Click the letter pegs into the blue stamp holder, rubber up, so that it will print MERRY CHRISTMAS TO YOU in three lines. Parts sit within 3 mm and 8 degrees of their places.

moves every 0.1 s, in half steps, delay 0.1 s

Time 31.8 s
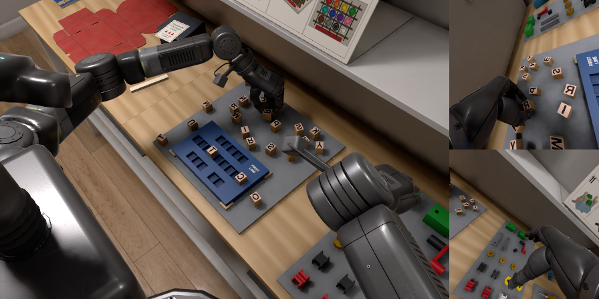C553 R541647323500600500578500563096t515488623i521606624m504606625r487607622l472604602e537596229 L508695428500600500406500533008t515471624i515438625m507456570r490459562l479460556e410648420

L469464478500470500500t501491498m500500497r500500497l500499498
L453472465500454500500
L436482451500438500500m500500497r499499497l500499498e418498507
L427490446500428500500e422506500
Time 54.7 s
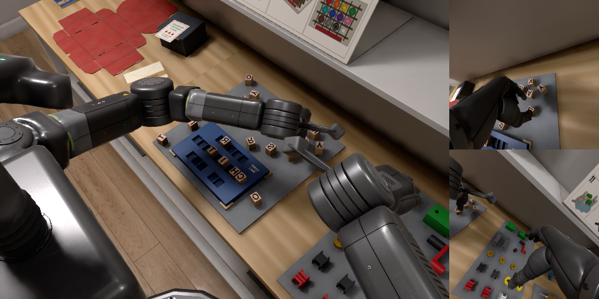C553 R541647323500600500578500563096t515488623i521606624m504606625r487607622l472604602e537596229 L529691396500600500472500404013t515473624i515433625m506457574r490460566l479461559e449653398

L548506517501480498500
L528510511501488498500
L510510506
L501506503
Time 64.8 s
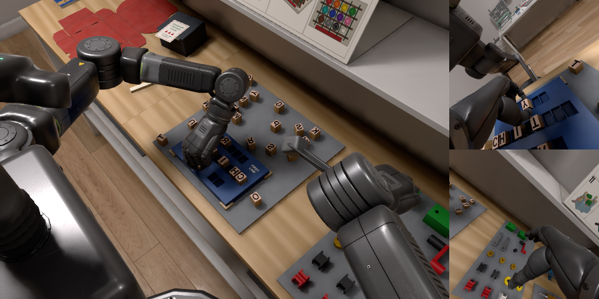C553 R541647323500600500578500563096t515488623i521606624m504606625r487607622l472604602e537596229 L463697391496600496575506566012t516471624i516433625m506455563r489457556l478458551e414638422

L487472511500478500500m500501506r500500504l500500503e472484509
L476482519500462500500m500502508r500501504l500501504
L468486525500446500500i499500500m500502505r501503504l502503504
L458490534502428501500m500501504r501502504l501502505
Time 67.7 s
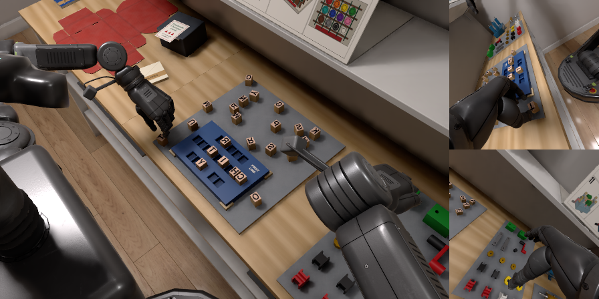C553 R541647323500600500578500563096t515488623i521606624m504606625r487607622l472604602e537596229 L435694414500600500421500561014t515474624i515433625m507457574r490460566l479461560e348625411

L500524500498500499500
L500528500
L500522500t500498500i500503500
L501512498t500496500i500505500
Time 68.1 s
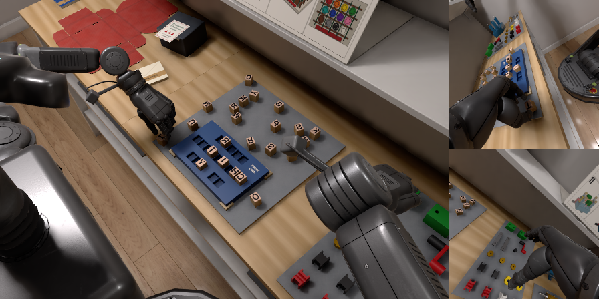C553 R541647323500600500578500563096t515488623i521606624m504606625r487607622l472604602e537596229 L435699414500600499421501561014t515474624i515433625m507457574r490460566l479461560e349626412

hold
Lt500497500i500505500
Lt501500500i500502499
Lt501495499i501506498m500500499r500499499l500500499
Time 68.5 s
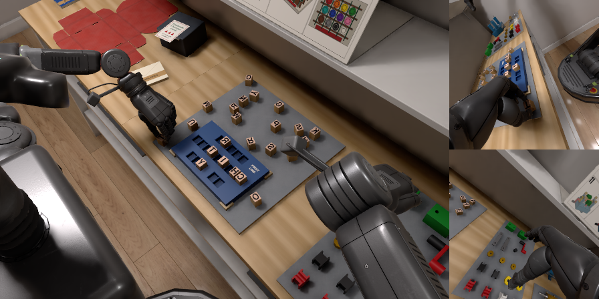C553 R541647323500600500578500563096t515488623i521606624m504606625r487607622l472604602e537596229 L436700414500600500421501561010t515472624i515437626m507457574r490460566l479461560e349626412

L500496500t501492498i501508497m500500497r500500497l500500497
L500478500i501507498l501500497
L501458498t500492498m500500497r500500497
L506452494500506500500m500500497r500500497l501499497
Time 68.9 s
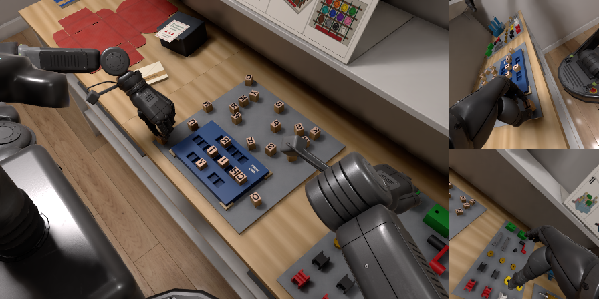C553 R541647323500600500578500563096t515488623i521606624m504606625r487607622l472604602e537596229 L436696414500600500421501561008t515471624i515438625m507456571r490460563l479461557e348625411

L511456488500514500500m500500497r500500497
L526466473500534500500m500500497r500500497
L543472460500554500500m500500497r500500497l500500498
L557482447500572500500e595526548
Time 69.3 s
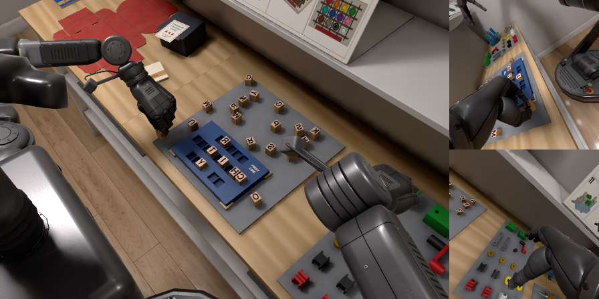C553 R541646323500600500578500563096t515488623i521606624m504606625r487607622l472604602e537596229 L440689410501600500436501577008t515471624i515438625m507456567r491460560l479460554e354627415

L565488438499584502500m500500497r500499497l500500498e616526551
L569492433502590501500e637524546
L569494433502592501500e650524535
L569498433500592500500m500499498r499499499l500499499e655522522
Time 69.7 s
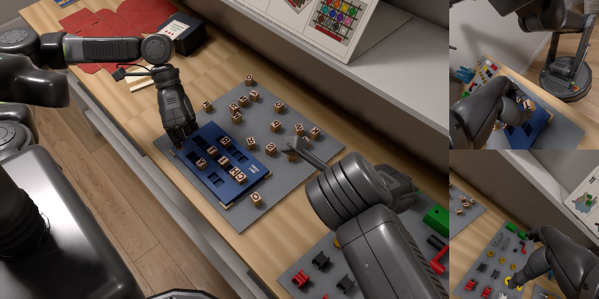C553 R541647323500600500578500563096t515488623i521606624m504606625r487607622l472604602e537596229 L454687397500600500492500600008t515471624i515438625m507456565r491459557l479460552e380632424

L567500432500590500500e656520507
L565504433500588500500e655516493
L563504437500584500500t501492498r500498499l500499499e647512479
L553504445500574500500e626508472
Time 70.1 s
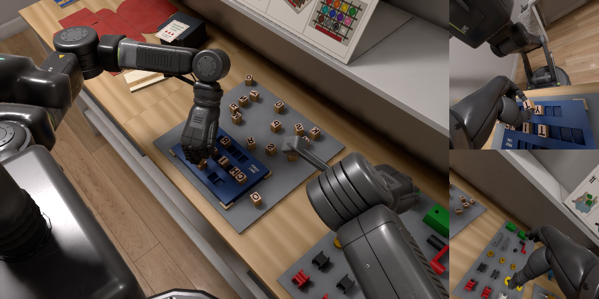C553 R541647323500600500578500563096t515488623i521606624m504606625r487607622l472604602e537596229 L467688384500600500552500585009t515471624i515438625m507455563r490458556l478459551e411635423

L543504455500560500500e599504470
L528504470501540498500
L517500482501524498500
L505502491
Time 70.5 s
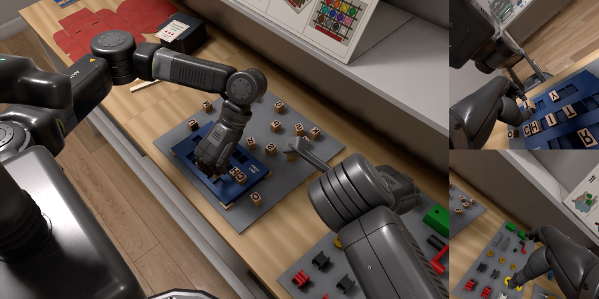C553 R541647323500600500578500563096t515488623i521606624m504606625r487607622l472604602e537596229 L475689377500600500576500564009t515471624i515438625m507455563r490457556l478458551e426636419

L499506497
L497506501
L497504501500500500500
hold
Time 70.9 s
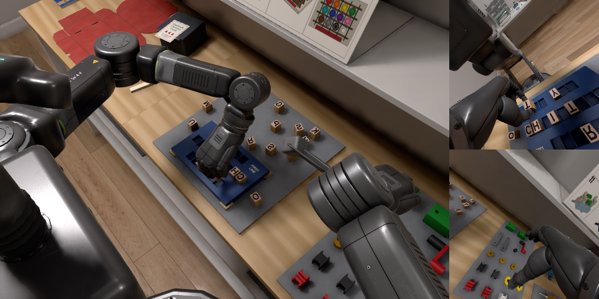C553 R541647323500600500578500563096t515488623i521606624m504606625r487607622l472604602e537596229 L475690377500600500577500563009t515471624i515438625m507455563r490457556l478458551e426637418

hold
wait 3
L496498500
hold
hold
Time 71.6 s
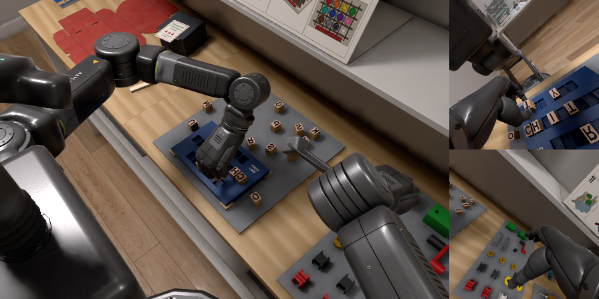C553 R541647323500600500578500563096t515488623i521606624m504606625r487607622l472604602e537596229 L474690377500600500577500563009t515471624i515438625m507455563r490457556l478458551e426637418

hold
L496510500500498500500
L494520499501496498500
L494522499
L497518498
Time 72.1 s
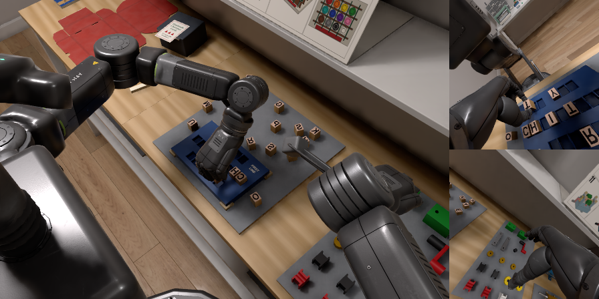C553 R541647323500600500578500563096t515488623i521606624m504606625r487607622l472604602e537596229 L474694377500600500576499565009t515471624i515438625m507455563r490457556l478458551e425639418

L498514499
L498510499
hold
hold
